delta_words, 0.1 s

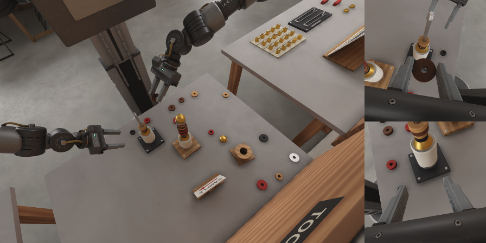R -339 638 317, 64 71 31, 45 0 -90, 59. L -160 512 434, -53 71 -47, -66 1 75, 37. Base. Camera 756, -9 85 52, 99 11 0

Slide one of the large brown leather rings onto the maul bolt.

R right 0 L left 35 up 23 near 41 tipaway 1 cw 5 close 9 B500500500
